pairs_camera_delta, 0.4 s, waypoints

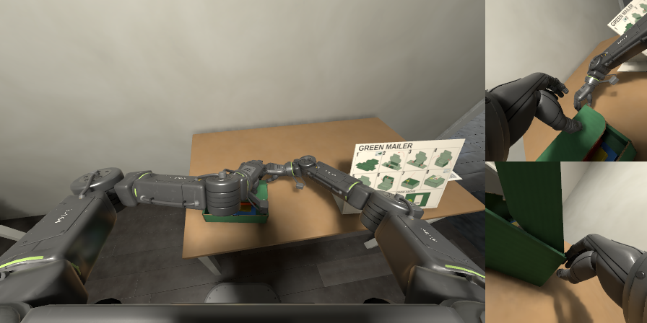R 91 85 731, -48 58 66, -86 -46 -22, 9, tips 13 28 105, 17 50 106, 3 51 105, -10 51 102, -23 52 92. L 52 60 505, 25 44 86, -35 87 -34, 59, tips 12 -3 105, 18 -74 105, 4 -74 105, -11 -75 102, -22 -74 92. Base. Head 0 49. Camera 663, 0 -66 -75

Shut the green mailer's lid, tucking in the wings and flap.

R: position x=+0 y=+1 z=+0 grip=+1 thumb thumb_x=+0 thumb_y=+0 thumb_z=+0 middle middle_x=+0 middle_y=+0 middle_z=+1 | L: position x=+3 y=+1 z=+4 rotation rx=-0.7 ry=-0.9 rz=-0.6 thumb thumb_x=+0 thumb_y=+0 thumb_z=+0 index index_x=+0 index_y=+0 index_z=+0 middle middle_x=+0 middle_y=+0 middle_z=+0 ring ring_x=+0 ring_y=+0 ring_z=+0 little little_x=+0 little_y=-3 little_z=-1 | base forward=+0 left=+0 turn_left=+0.0
